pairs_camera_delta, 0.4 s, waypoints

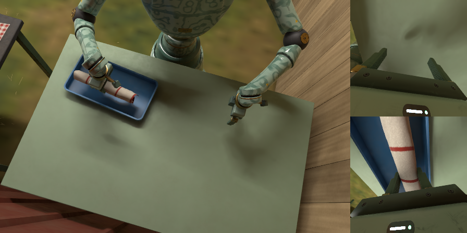R -298 -133 1221, -5 28 96, -38 88 -28, 43. L 254 -26 1244, -11 26 96, -30 91 -28, 110. Base. Camera 1250, 6 -29 -95

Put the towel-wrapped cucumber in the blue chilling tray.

R: position x=+4 y=+1 z=+49 rotation rx=-0.2 ry=+0.0 rz=+0.3 grip=-6 | L: position x=+0 y=+0 z=+0 | base forward=+0 left=+0 turn_left=+0.0
